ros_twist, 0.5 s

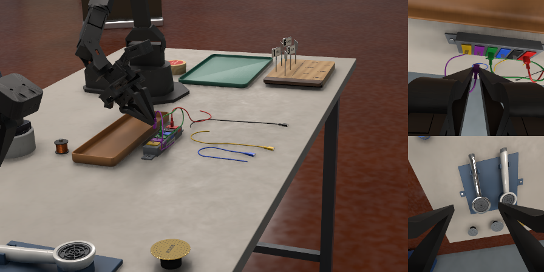R 395 -469 199, -1 1 -100, 1 100 1, 66. L 282 128 70, 70 7 -71, -15 99 -5, 8. Camera 1020 -1024 542, -44 83 -35, 89 46 -3

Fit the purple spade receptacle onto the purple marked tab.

right_twist: {linear: {x: 0.000, y: 0.000, z: 0.000}, angular: {x: 0.00, y: 0.00, z: 0.00}}
right_gripper: {position: 0.066}
left_twist: {linear: {x: 0.004, y: -0.001, z: -0.019}, angular: {x: 0.00, y: 0.00, z: -0.01}}
left_gripper: {position: 0.000}
